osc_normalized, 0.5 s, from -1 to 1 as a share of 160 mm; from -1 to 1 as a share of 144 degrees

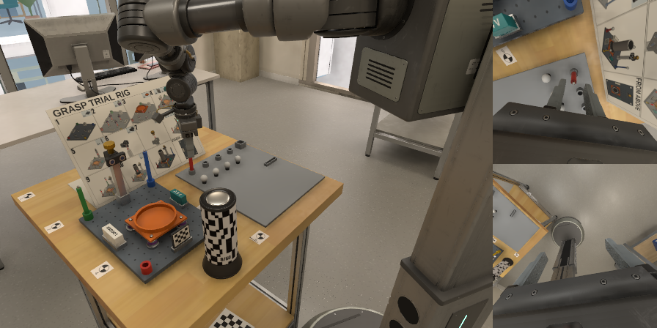R 330 -202 489, 0 0 -100, 0 -100 0, 110. L 484 471 94, 0 0 -100, 100 -2 0, 34. Base. Camera -428 604 601, 80 -28 -53, -34 -94 -1

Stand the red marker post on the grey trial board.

[0.000, 0.000, 0.000, 0.000, 0.000, 0.000, -1.00, -0.010, -0.001, -0.122, 0.000, 0.000, 0.000, 0.38, 0.000, 0.000, 0.000]
